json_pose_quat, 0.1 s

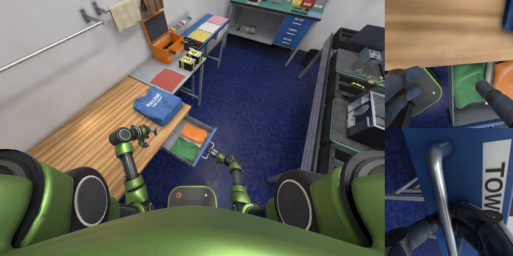R 444 -126 723, 63 71 -31, 21 23 95, 0, tips 0 -5 141, 12 -5 142, -12 -3 143. L 438 260 949, 14 -9 -99, 77 -62 16, 65, tips 0 42 146, 12 -40 147, -12 -41 147. Base. Head 0 60. Camera 99 0 1681, 50 0 -87, 0 -100 0
{"right": {"position": [0.444, -0.126, 0.723], "rotation": [0.207, 0.287, 0.756, 0.551], "gripper": 0.000, "thumb": [0.000, -0.005, 0.141], "index": [0.012, -0.005, 0.142], "middle": [-0.012, -0.003, 0.143]}, "left": {"position": [0.438, 0.260, 0.949], "rotation": [0.071, 0.898, 0.433, 0.043], "gripper": 0.065, "thumb": [0.000, 0.042, 0.146], "index": [0.012, -0.040, 0.147], "middle": [-0.012, -0.041, 0.147]}, "base": [0.000, 0.000, 0.000], "head": [-0.002, 1.049]}

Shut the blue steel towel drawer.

{"right": {"position": [0.443, -0.127, 0.724], "rotation": [0.207, 0.288, 0.756, 0.550], "thumb": [0.000, 0.019, 0.125], "index": [0.012, -0.021, 0.132], "middle": [-0.012, -0.020, 0.131]}, "left": {"position": [0.416, 0.314, 0.959], "rotation": [0.070, 0.903, 0.421, 0.047], "gripper": 0.069, "thumb": [0.000, 0.043, 0.146], "index": [0.012, -0.042, 0.147], "middle": [-0.012, -0.042, 0.147]}}
